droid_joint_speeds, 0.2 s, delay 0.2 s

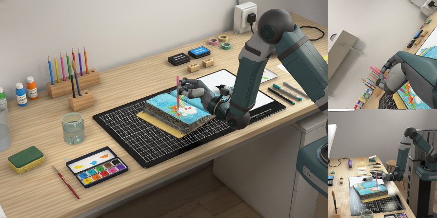R joints 72 40 130 -89 95, 267 -533 906, 81 -56 18, -57 -82 2, 0, tips 18 37 107, 19 53 108, 6 45 63. Torso joints 478. Camera 1158 752 1832, -46 -70 -55, -83 56 -2

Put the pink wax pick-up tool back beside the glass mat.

[0.00, 0.00, 0.00, 0.00, 0.00, 1.00, 0.000, 0.000, 0.000, 0.000, 0.000, 0.000, 0.000, 0.000, 0.000, 0.000]
